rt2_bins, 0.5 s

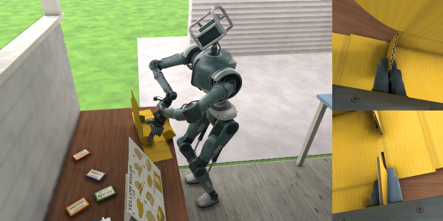R 376 -108 801, 56 0 -83, -1 -100 0, 2. L 483 127 822, 47 -1 -88, -1 -100 0, 2. Base. Camera 741 1298 1839, -25 -79 -56, -95 30 0

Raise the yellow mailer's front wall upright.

0 133 128 125 130 193 128 255 128 128 128 128 128 128 255 128 128 128
